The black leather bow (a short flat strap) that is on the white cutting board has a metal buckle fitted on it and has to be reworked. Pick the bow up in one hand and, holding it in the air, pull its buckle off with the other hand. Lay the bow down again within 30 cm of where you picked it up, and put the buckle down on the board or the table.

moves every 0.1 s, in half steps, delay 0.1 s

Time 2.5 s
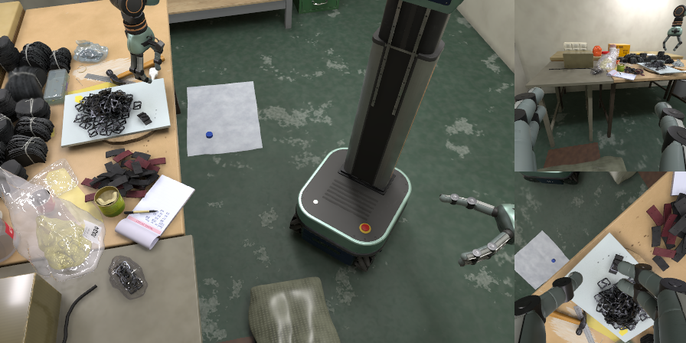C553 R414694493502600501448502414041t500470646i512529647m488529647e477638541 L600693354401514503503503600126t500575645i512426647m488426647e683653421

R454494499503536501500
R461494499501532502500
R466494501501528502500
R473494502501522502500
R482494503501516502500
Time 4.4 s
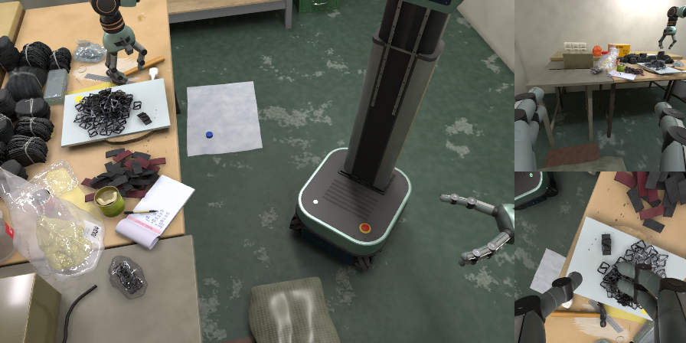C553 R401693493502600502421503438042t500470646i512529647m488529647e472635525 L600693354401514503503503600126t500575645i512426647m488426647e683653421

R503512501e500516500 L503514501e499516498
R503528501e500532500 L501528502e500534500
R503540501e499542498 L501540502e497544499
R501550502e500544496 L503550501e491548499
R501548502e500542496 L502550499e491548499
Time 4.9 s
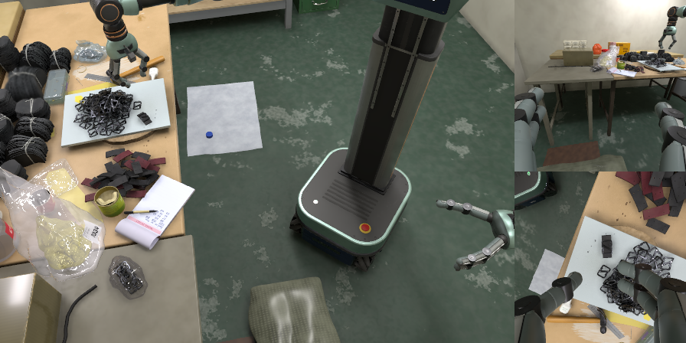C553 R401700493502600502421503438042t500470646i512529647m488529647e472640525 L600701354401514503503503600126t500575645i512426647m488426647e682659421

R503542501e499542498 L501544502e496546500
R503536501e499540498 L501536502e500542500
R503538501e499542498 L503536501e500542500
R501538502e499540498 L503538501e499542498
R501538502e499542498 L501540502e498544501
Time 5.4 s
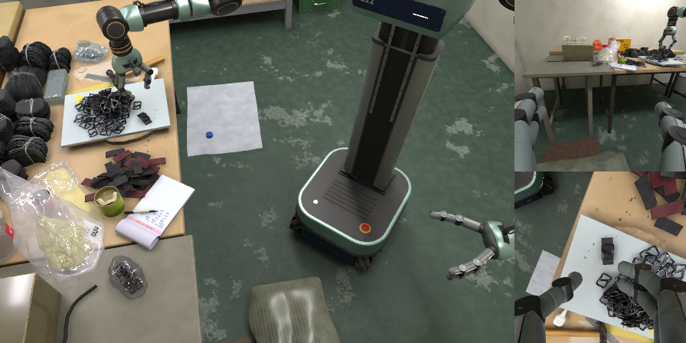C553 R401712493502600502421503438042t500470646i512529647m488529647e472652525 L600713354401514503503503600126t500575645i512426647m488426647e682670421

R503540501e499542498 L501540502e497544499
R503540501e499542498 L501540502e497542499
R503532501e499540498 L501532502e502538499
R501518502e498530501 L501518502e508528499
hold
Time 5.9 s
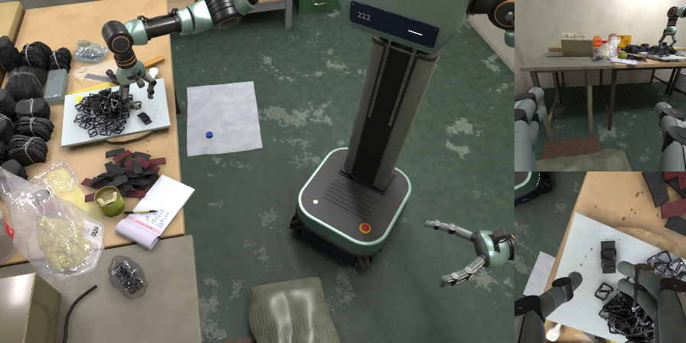C553 R401722493502600502421503438042t500470646i512529647m488529647e472663525 L600723354401513503503503600126t500575645i512426647m488426647e682681421

hold
L503498501
hold
hold
R500512496498500501500
R496526491
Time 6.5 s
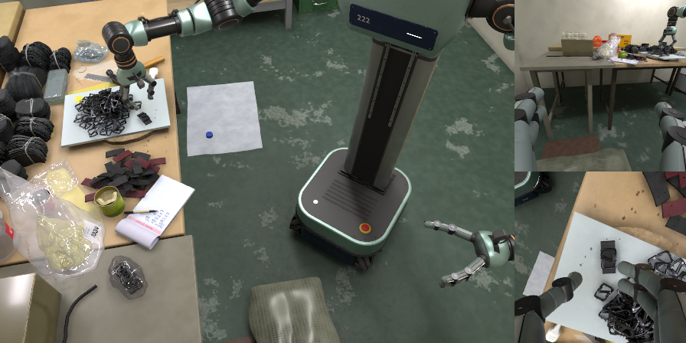C553 R401722494502600502421503438042t500470646i512529647m488529647e472665525 L600723354401514503503503600126t500575645i512426647m488426647e683683421

R494542490498498501500
R494550491499498503500
R498548494
R500538500
R503524501
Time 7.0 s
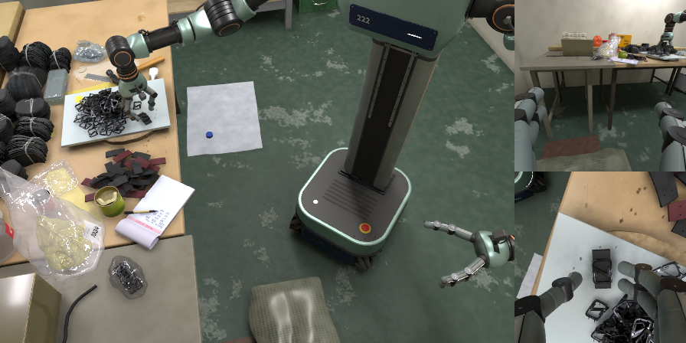C553 R399733491501600501422502438042t500470646i512529647m488529647e472666519 L600723354401514503503503600126t500575645i512426647m488426647e683683421

R503514501
R501508502
hold
hold
hold
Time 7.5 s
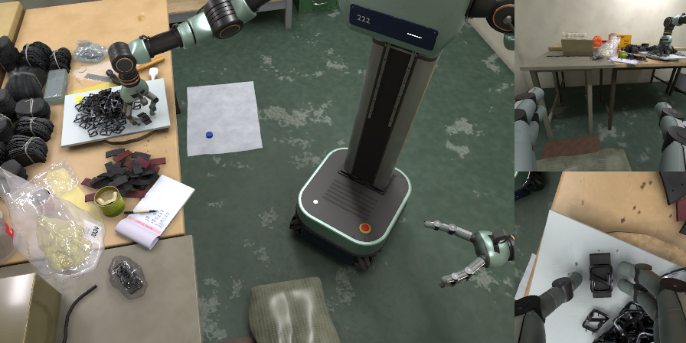C553 R399738491501600501422501438041t500470646i512528647m488528647e473666517 L600723354401514503503503600126t500575645i512426647m488426647e683683421

Ri500501500m500501500
hold
hold
Rt500501500i500499500m500499500
R503498501t500510500i500491500m500491500
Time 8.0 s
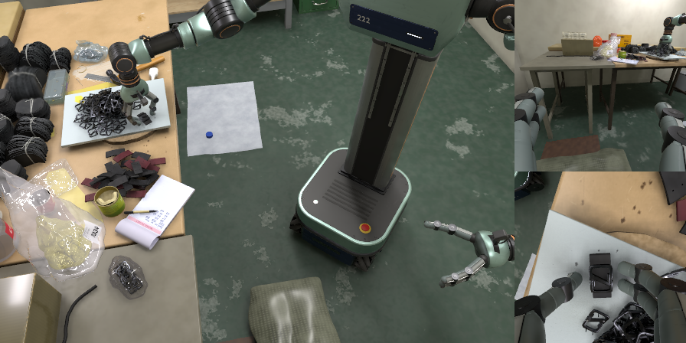C553 R399738491501600501422501438042t500470646i512529647m488528647e473666517 L600723354401514503503503600126t500575645i512426647m488426647e683683421

Rt500512500i500488500m500488500
Rt500503500i500499500m500499500
Rt500505498i500496499m500496499
Rt500507497i500495498m500495498
hold
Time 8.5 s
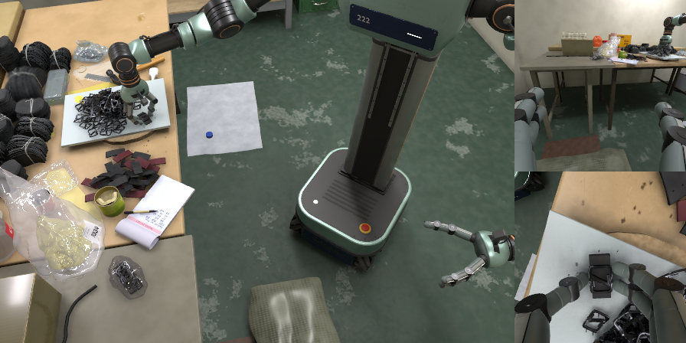C553 R399738491501600501422501438025t500479645i512521646m488521646e473666517 L600723354401514503503503600126t500575645i512426647m488426647e683683421

R501496502
Ri500495499m500495499
hold
hold
hold
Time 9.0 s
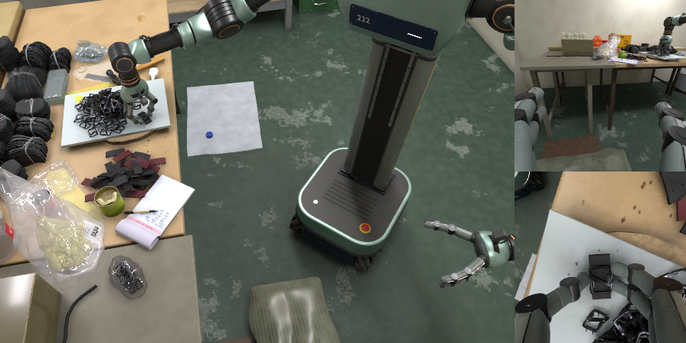C553 R399737491501600501422501438024t500480645i512520646m488520646e473666517 L600723354401514503503503600126t500575645i512426647m488426647e683683421

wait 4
R503498501 E503500
E520497
E550492
E585487
E614483
E629481
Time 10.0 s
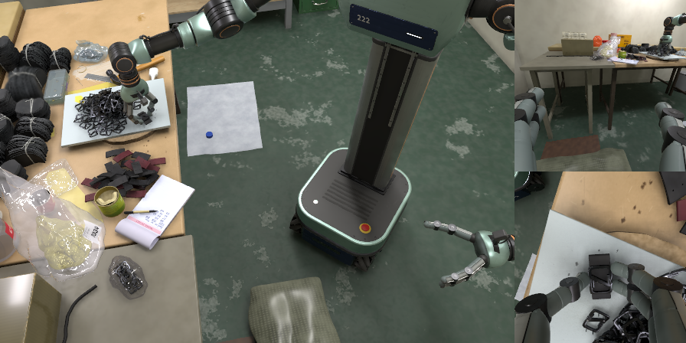C553 R399737491501600501422501438024t500480645i512520646m488520646e473666517 L600723354401514503503503600126t500575645i512426647m488426647e683683421

E627481
E608483
E576488
hold
hold
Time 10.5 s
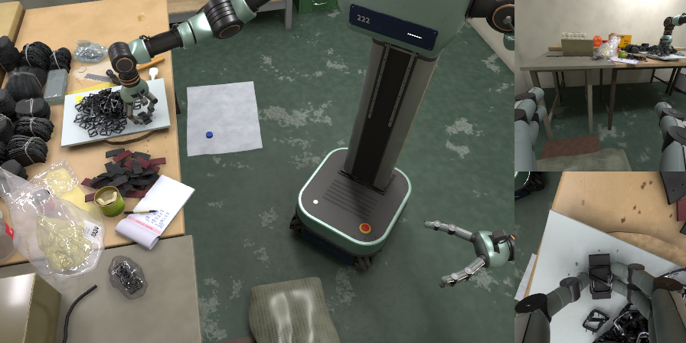C553 R399738491501600501422501438024t500480645i512520646m488520646e473666517 L600723354401514503503503600126t500575645i512426647m488426647e683683421

hold
hold
hold
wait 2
R502486501 L487496504507504499500t500492500i500509500m500509500
R505474498498500499500 L470492510515508496500t500488500i500512500m500512500
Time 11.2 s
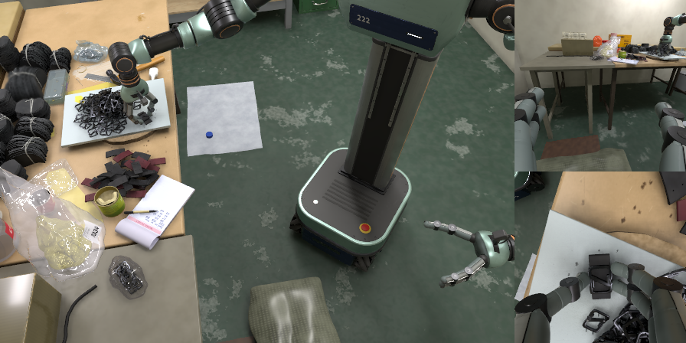C553 R399737491501600501422501438024t500480645i512520646m488520646e473666517 L600723354401514503503502600126t500575646i512426647m488426647e683683421

R511460492495500497500 L455486513521512495500t500489500i500511500m500511500
R520452483492500494500 L446484518526514493500t500491500i500511500m500511500
R541456463486500488500 L444484519529516492500t500493500i500511500m500511500
R563464442478500482500 L441484520529516492500t500494500i500511500m500511500
R571474435473500478500 L444484519527514491500t500494500i500510500m500510500
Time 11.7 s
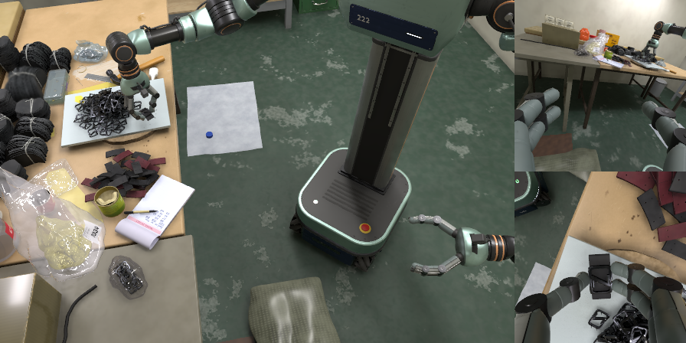C553 R406727484507599492422501438024t500480645i512520646m488520646e473667523 L586720359403517519515479597096t500558646i512446647m488446647e674687418

R575476430471498477500 L441482520530514490500t500494500i500504500m500504500
R574478432471498477500 L443482520528514489500t500493500i500504500m500504500
R574478432471500477500 L443482520528514489500t500499500i500502500m500502500
R575476435473500478500 L443482520528514489500t500491500i500511499m500511499
R575476435472500479500 L443480520528512489500t500497500i500501500m500501500
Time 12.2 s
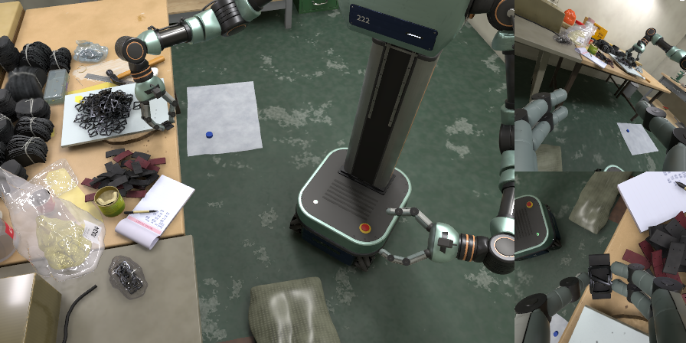C553 R425721465526591469423501437024t500480645i512520646m488520646e476671527 L570716364408518536524453585081t500551646i512454647m488454647e660691415

R577474431471500478500 L442480522529512488500t500497500i500501500m500501500
R578474434471500477500 L444480523527514487500t500500499i500496500m500496500
R579474437471500477500 L442478522527514487500
R579474437472500479500 L444478523527512487500
R576474438472502479500 L445478526527512487500
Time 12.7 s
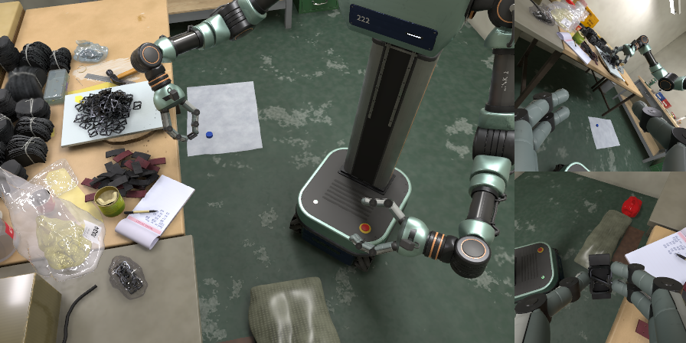C553 R446714447543574448423500437024t500480645i512520646m488520646e481676530 L554711370416517551526430566075t500547645i512455647m488455647e642693411

R578472438473502478500 L445478526527512487500
R580472439473500478500 L443478525528512485500
R581472440472500479500 L442476527528512485500
R583470441472502479500 L442476527528512485500
R582470443472502479500 L444474528525512486500
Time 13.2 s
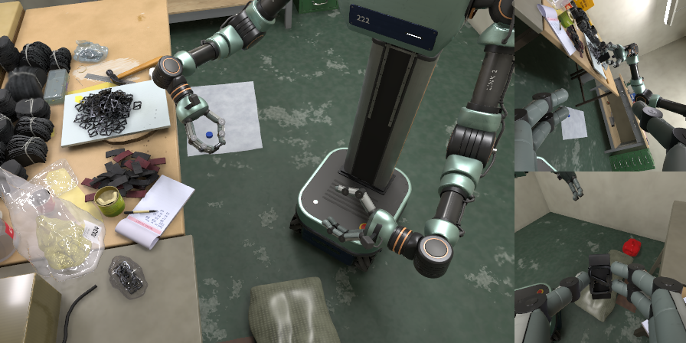C553 R468707429554549432422499437024t500480645i512520646m488520646e488684528 L539705378425513565521412542075t500547645i512454646m488454646e625690409

R583470446472502479500 L444474530525512486500
R583468446471504478500 L444474530526512484500
R585468446471504477500 L444474532527512482500
R583468446473504478500 L444474532527512482500
R573470452476504481500 L442472536526510484500
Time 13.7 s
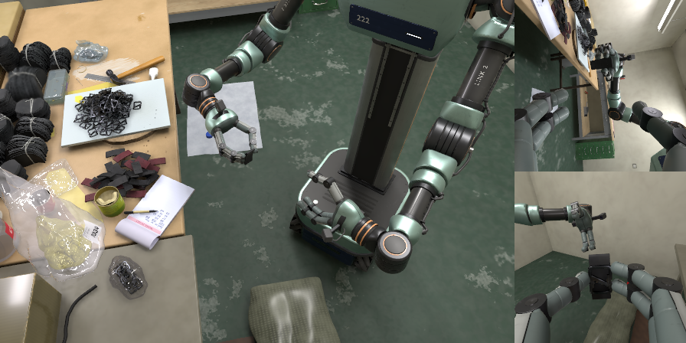C553 R487699415559522422420499440024t500480645i512520646m488520646e502694524 L525699385433507574512403520075t500547645i512454646m488454646e609684407

R562474462479504485500 L443472538523510485500
R549480473484502487500 L451480540517508488500
R534486481489502490500 L460488540511504492500
R519492489 L468494538
R508496497 L477496533
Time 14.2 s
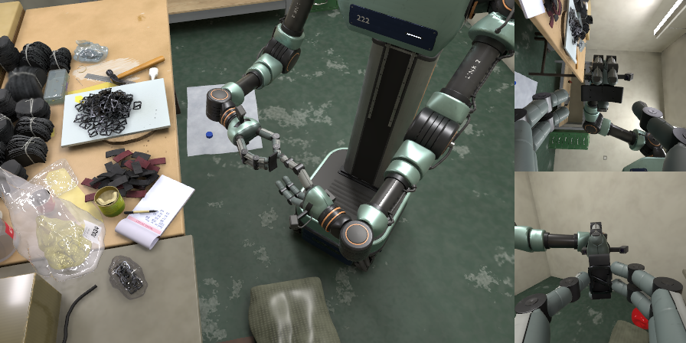C553 R503693405557500418418500443024t500480645i512520646m488520646e515700517 L509694396440500580500400500075t500547645i512454646m488454646e596677408

L485496526
L488498519
L496498509
hold
hold
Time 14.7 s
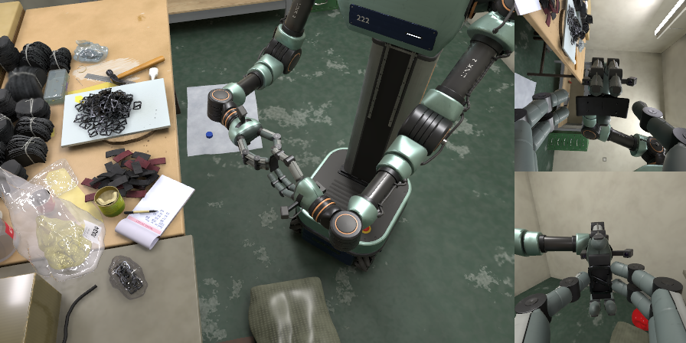C553 R503692405557500418418500443024t500480645i512520646m488520646e516700517 L506694401440500580500400500075t500547645i512454646m488454646e594678412

Rt500505499
hold
L503496504
L504496504
hold
hold
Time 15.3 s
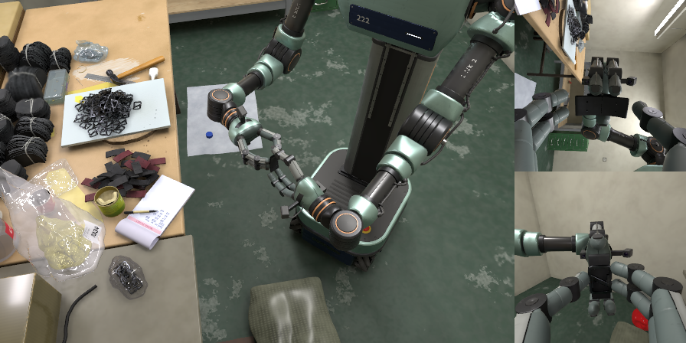C553 R503692405557500418418500443024t500479645i512520646m488520646e516700517 L506694401440500580500400500075t500547645i512454646m488454646e594679412

hold
Rt500509498i500493498m500493498 L503496499t500498500i500501500m500501500
Rt500511497i500491497m500491497 Lt500495500i500504500m500504500
Lt500496500
Ri500490497m500490497 Lt500497500
Rt500511496 Lt500492500i500506500m500506500
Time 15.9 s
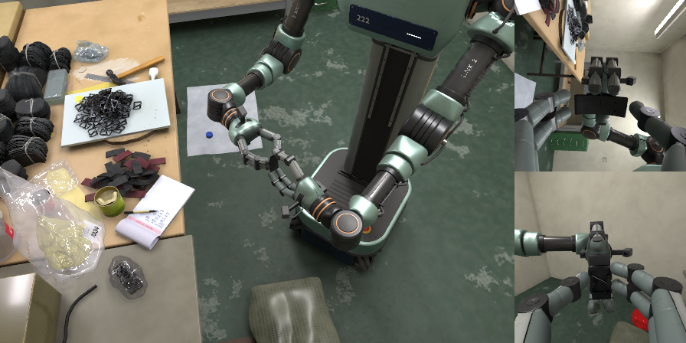C553 R503692405557500418418500443023t500480645i512520646m488520646e516700517 L506693401440500580500400500069t500543645i512458646m488458646e594679412

Lt500498500i500502500m500502500
hold
Lt500503500
Lt500502500
hold
Rt500513495i500489497m500489497
Rt500517494i500487496m500487496
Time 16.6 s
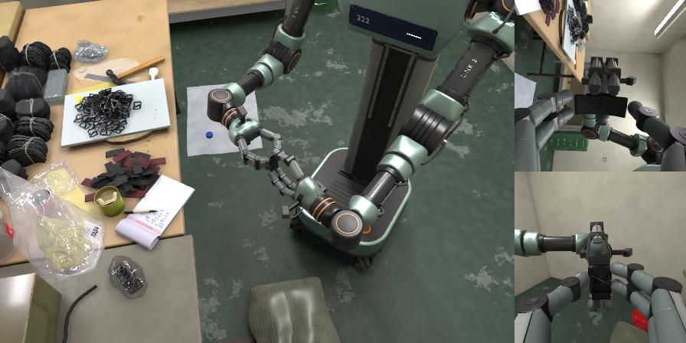C553 R503692405557500418418500443023t500480645i512520646m488519646e516700517 L506693401440500580500400500064t500542645i512460646m488460646e594679412

Rt500517493i500486495m500486495
hold
Rt500517493
hold
hold
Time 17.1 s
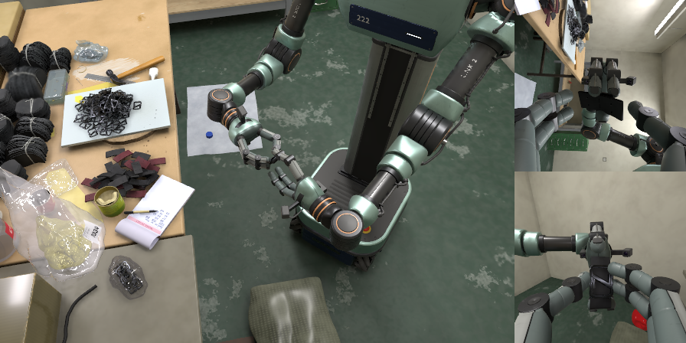C553 R503692405557500418418500443017t500483644i512516645m488518646e516700517 L506693401440500580500400500064t500542645i512460646m488460646e594679412

R504498502493502496500 Lt500502500i500497500m500497500
R504500502486504493500
R504504502479506489500
R504502500473508487500
R504504500470510485500
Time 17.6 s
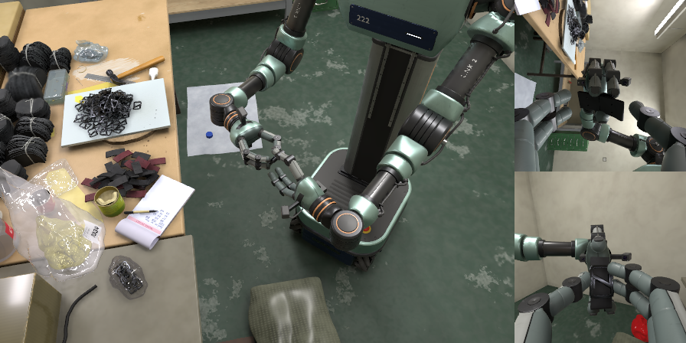C553 R503693405555489417417499445018t500482644i512517645m488518646e519701517 L506693401440500580500400500068t500543645i512458646m488458646e594679412

R504504500470510485500
R504504500470512485500
R505502498470512485500
R507502499473508487500
R504502500477506488500
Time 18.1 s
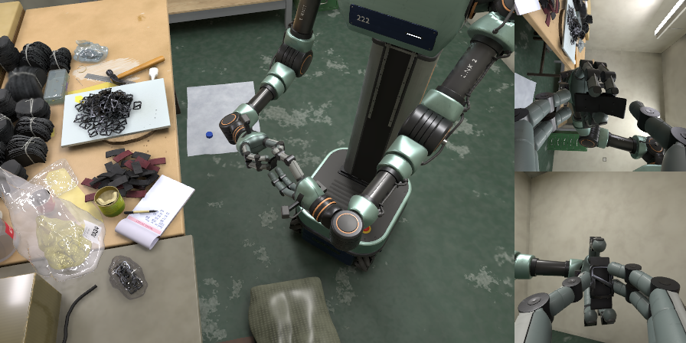C553 R503693405543459420411497454018t500482644i512517645m488518646e526702514 L506693401440500580500400500069t500543645i512458646m488458646e594679412

R504502500482506491500
R504500500487504494500
hold
hold
hold
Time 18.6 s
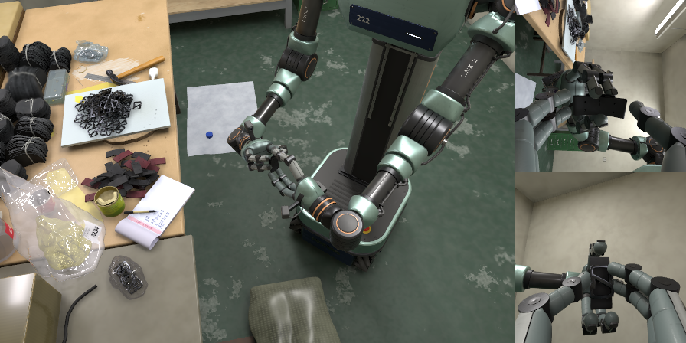C553 R504694404536445425409497458018t500482644i512517645m488518646e528702509 L506693401440500580500400500069t500543645i512458646m488458646e594679412

L502498501497502501500t500495500i500509500m500509500
L502498501496504503500i500510500m500510500
L502498501497504501500t500495500i500505500m500505500
L504498502t500495500i500499500m500499500
L504496502i500503500m500503500
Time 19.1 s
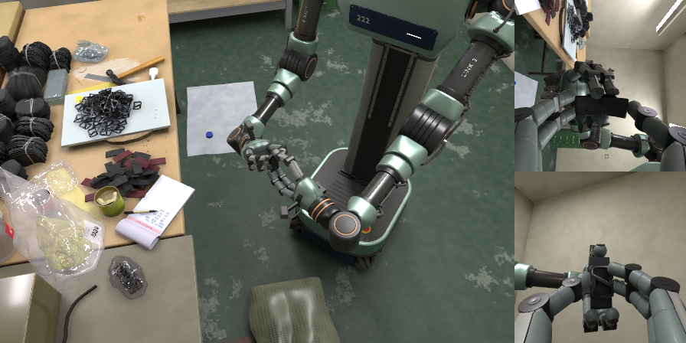C553 R504694404537445425409497458018t500482644i512517645m488518646e528702510 L506694401441501581501400502060t500540645i512463647m488463647e593677411

Lt500490499i500509499m500509499
Lt500486498i500514498m500514498
Ri500489496m500486495
Lt500485497i500513498m500513498
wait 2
Rt500508497i500494498m500493498 Li500513498m500513498
Rt500499500i500499500m500499500
Rt500498500i500502500m500501500
Rt500498500i500503500m500503500
Rt500497500i500505500m500504500
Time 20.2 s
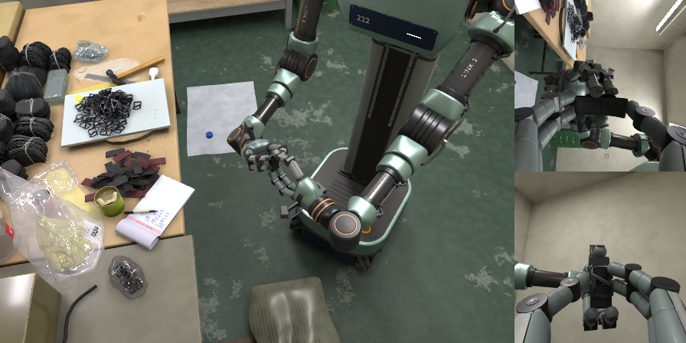C553 R504694404537445425409497458021t500480645i512517645m488520646e528702510 L506693401442501581501400502057t500538645i512464647m488464647e593677411

Rt500497500
Rt500497500i500503500
Rt500497500i500503501m500502500
Ri500503501
Rt500498501
Rm500501500
Ri500501500
R501498503502500501500
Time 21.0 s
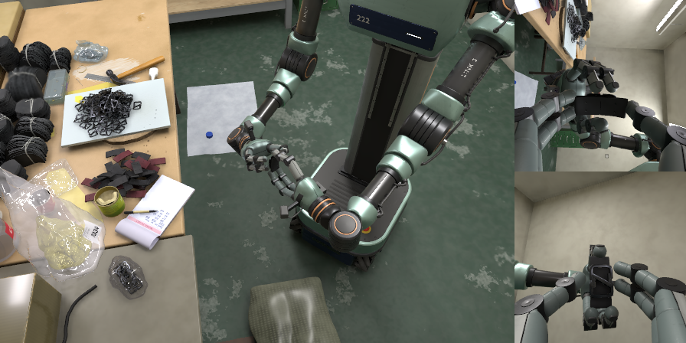C553 R504694404537445425409497458033t500474646i512524646m488524646e528702510 L506693401442501581501400502057t500538645i512464647m488464647e593677411

R501498503505498503500i500501500
R499498502512496508500
R499496502517494511500
R501496503521492513500
R499496502522492513500
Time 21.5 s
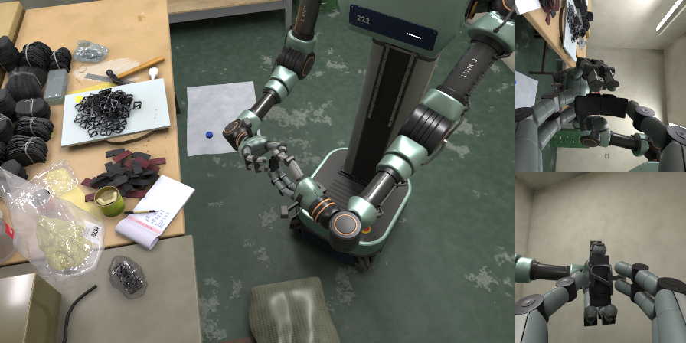C553 R504694405542455421411496455033t500474646i512525646m488525646e527702512 L506693401442501581501400502057t500538645i512464647m488464647e593677411

R499494502524492514500
R499494502526492515500
R501496503526490515500
R499496502526490515500
R499494502524492514500
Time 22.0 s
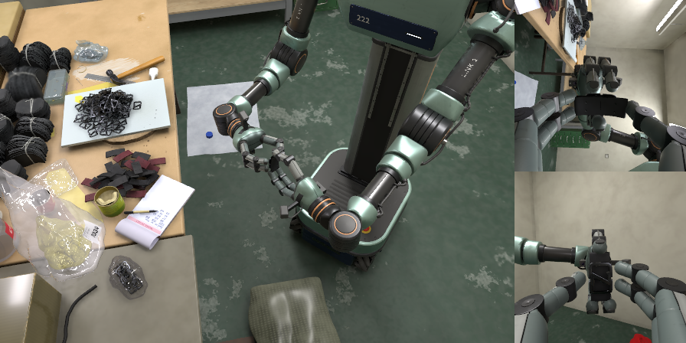C553 R504694405553481418416496446033t500474646i512525646m488525646e521701516 L506693401442501581501400502057t500538645i512464647m488464647e593677411

R499494502521494513500
R502496501515494510500
R502496501512496508500
R502498501507498504500
R502498501504498502500
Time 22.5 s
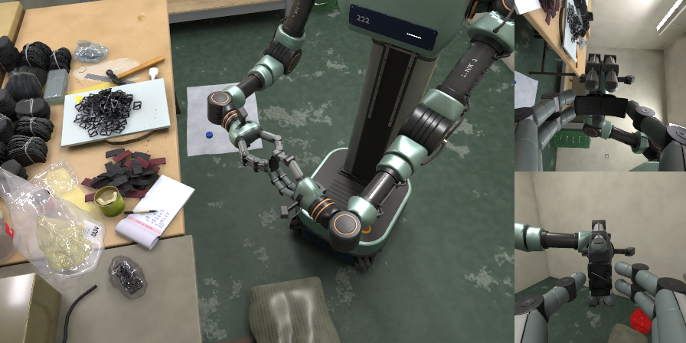C553 R503694405558499419419497442033t500474646i512525646m488525646e516700516 L506693401442501581501400502057t500538645i512464647m488464647e593677411

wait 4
R504496502
hold
hold
hold
R502498501502500501500t500506500i500495500m500496500
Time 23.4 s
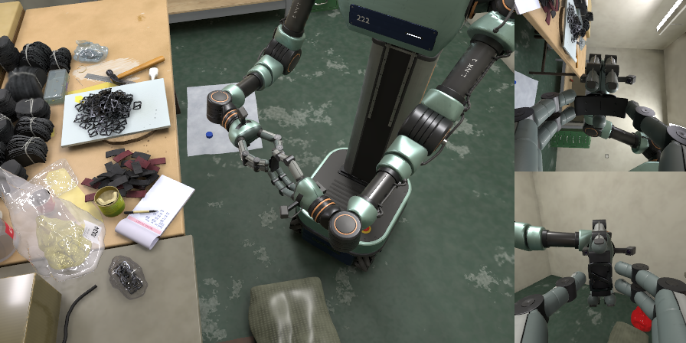C553 R503693405559500419419497441033t500474646i512525646m488525646e516700516 L506693401442501581501400502057t500538645i512464647m488464647e594677411

R502498501503500504500
Rt500506499m500496500
Rt500501499i500496500m500496500
Rt500504499i500498500m500499500
Rt500509497i500494498m500495498
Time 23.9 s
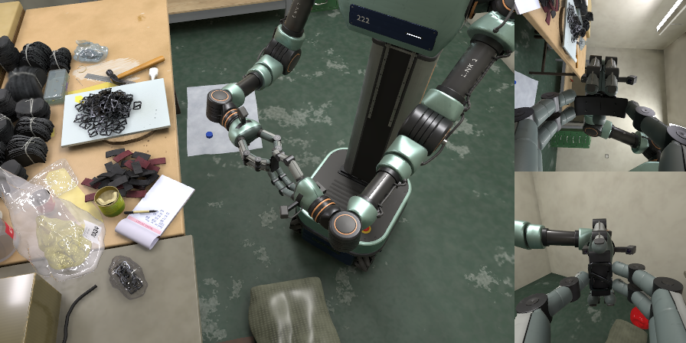C553 R503694405559502419419497441025t500479645i512521647m488521647e516700516 L506693401442501581501400502057t500538645i512464647m488464647e593677411

Rt500514495i500491497m500492497
Ri500490496m500491497
hold
Ri500490497
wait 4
R501498503
hold
hold
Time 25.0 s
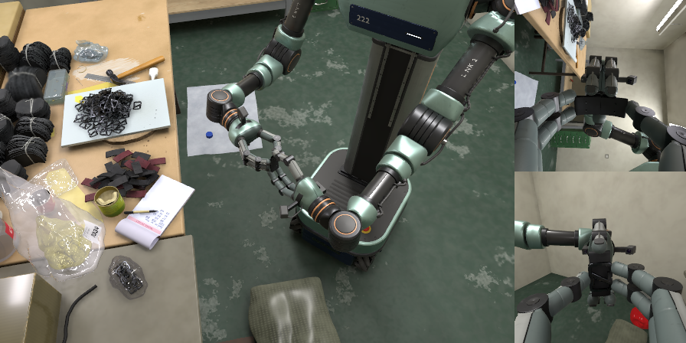C553 R503694405559502419419497441022t500481645i512520646m488520646e516700516 L506693401441501581501400502057t500538645i512464647m488464647e593677411

Rt500509497i500493498m500493498
Rt500503499i500497499m500498499
Rt500499500i500501500m500501500
Rt500498500i500502500m500502500
Rt500498500i500502500m500502500
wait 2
